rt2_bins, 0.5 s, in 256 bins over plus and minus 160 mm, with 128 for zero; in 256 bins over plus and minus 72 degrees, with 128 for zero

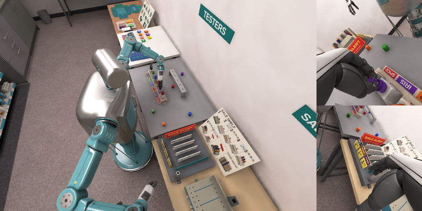R 279 -485 188, 0 0 -100, 51 86 0, 96, tips 15 -12 123, 24 105 124, 4 106 125. L 322 363 120, 2 -13 -99, -11 98 -13, 4, tips 16 -38 123, 24 -58 125, 6 -57 124. Base. Camera 355 -535 1114, -4 56 -83, 100 4 -2

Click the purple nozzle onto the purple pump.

0 128 128 128 128 128 128 0 128 128 128 128 128 128 128 128 128 128 128 126 123 129 128 255 128 128 128 128 128 128 128 128 128 128 128 128
